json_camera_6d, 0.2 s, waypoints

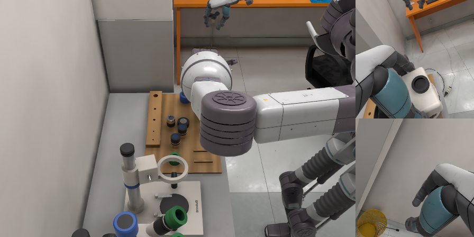R 165 -436 1636, -17 68 71, -97 -24 -1, 15, tips 22 33 154, 23 83 155, 9 55 93. L 121 -121 1384, 18 67 72, 23 68 -70, 93, tips 23 -2 154, 34 -116 154, 9 -115 154. Base. Camera 1893, 0 -71 -70
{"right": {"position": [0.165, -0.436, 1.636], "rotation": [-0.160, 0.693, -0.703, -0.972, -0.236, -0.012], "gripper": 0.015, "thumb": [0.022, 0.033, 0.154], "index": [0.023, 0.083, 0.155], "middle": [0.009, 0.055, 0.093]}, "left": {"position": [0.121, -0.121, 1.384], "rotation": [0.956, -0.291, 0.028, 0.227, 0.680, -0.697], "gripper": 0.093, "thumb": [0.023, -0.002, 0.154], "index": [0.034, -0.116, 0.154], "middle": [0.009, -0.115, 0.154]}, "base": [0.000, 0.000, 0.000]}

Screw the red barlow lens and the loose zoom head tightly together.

{"right": {"position": [0.166, -0.436, 1.636], "rotation": [-0.160, 0.694, -0.702, -0.972, -0.236, -0.012], "gripper": 0.015, "thumb": [0.021, 0.033, 0.154], "index": [0.023, 0.083, 0.155], "middle": [0.009, 0.055, 0.093]}, "left": {"position": [0.125, -0.123, 1.383], "rotation": [0.876, -0.446, 0.186, 0.452, 0.622, -0.639], "gripper": 0.078, "thumb": [0.025, -0.044, 0.151], "index": [0.033, -0.094, 0.155], "middle": [0.008, -0.094, 0.152]}, "base": [0.000, 0.000, 0.000]}
